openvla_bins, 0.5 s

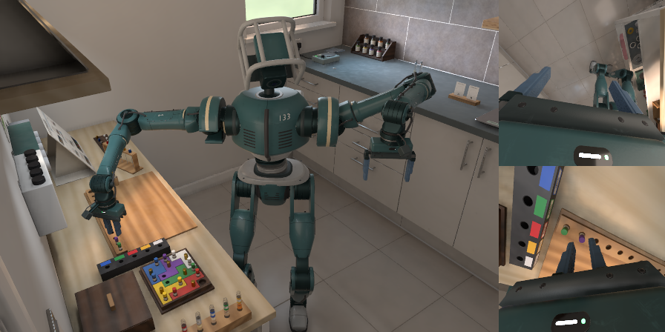R -496 240 1469, 4 86 51, -95 -13 29, 25. L 412 31 1204, 4 86 51, -99 -3 14, 110. Base. Camera 1013, -4 -86 -51

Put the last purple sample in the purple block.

128 148 140 128 128 128 59 128 128 128 128 128 128 255 128 128 128
